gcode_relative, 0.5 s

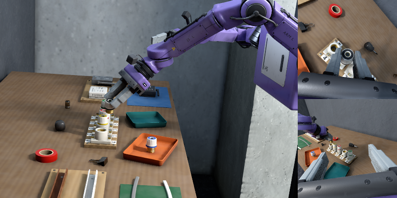R 474 -235 1064, 82 54 -16, 56 -82 13, 94. L 694 83 941, 71 10 -70, 39 -88 27, 30. Camera 864 1572 1412, -18 -94 -29, -98 17 7

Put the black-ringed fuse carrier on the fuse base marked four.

T2 G91 G1 X20.9 Y22.8 Z-17.6 A13.8 B-1.6 C-3.2 S20.2
